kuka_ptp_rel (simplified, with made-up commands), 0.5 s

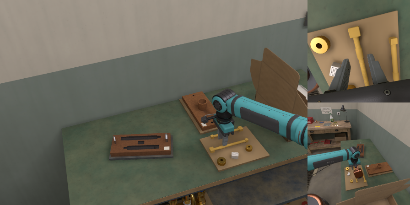R joints -21 12 89 0 79 111, 728 258 69, 0 0 -100, 100 1 0, 35. Base. Camera -245 777 1138, 77 -17 -61, -28 -96 -8

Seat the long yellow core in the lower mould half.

PTP_REL {A1 0.02, A2 0.06, A3 0.19, A4 0.00, A5 -0.24, A6 -0.02}
